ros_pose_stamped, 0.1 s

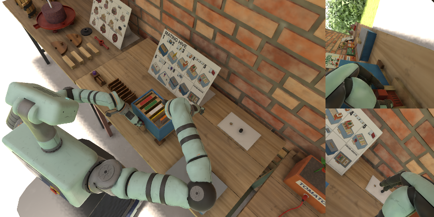R 476 -336 257, 0 0 -100, 92 -38 0, 81, tips 13 -10 103, 18 89 104, 3 90 105. L 413 -77 55, 40 -14 -90, 26 97 -3, 12, tips 13 -22 104, 13 -57 105, 6 -37 55. Base. Camera 14 -480 1071, 45 28 -85, 53 -85 0
right_pose: {position: {x: 0.4758, y: -0.3363, z: 0.2566}, orientation: {x: 0.832, y: 0.555, z: 0.002, w: 0.001}}
right_gripper: {position: 0.0806}
right_thumb: {thumb_x: 0.0126, thumb_y: -0.0104, thumb_z: 0.1033}
right_index: {index_x: 0.0178, index_y: 0.0890, index_z: 0.1043}
right_middle: {middle_x: 0.0034, middle_y: 0.0896, middle_z: 0.1053}
left_pose: {position: {x: 0.4131, y: -0.0771, z: 0.0549}, orientation: {x: 0.124, y: 0.968, z: -0.045, w: 0.214}}
left_gripper: {position: 0.0119}
left_thumb: {thumb_x: 0.0130, thumb_y: -0.0224, thumb_z: 0.1041}
left_index: {index_x: 0.0130, index_y: -0.0570, index_z: 0.1053}
left_middle: {middle_x: 0.0056, middle_y: -0.0367, middle_z: 0.0555}
base: {forward: 0.0000, left: 0.0000, turn_left: 0.000}

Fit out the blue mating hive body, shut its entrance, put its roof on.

left_pose: {position: {x: 0.4126, y: -0.0770, z: 0.0562}, orientation: {x: 0.124, y: 0.968, z: -0.045, w: 0.215}}
left_gripper: {position: 0.0132}
left_thumb: {thumb_x: 0.0131, thumb_y: -0.0213, thumb_z: 0.1041}
left_index: {index_x: 0.0130, index_y: -0.0579, index_z: 0.1053}
left_middle: {middle_x: 0.0056, middle_y: -0.0369, middle_z: 0.0604}
base: {forward: 0.0000, left: -0.0001, turn_left: 0.000}
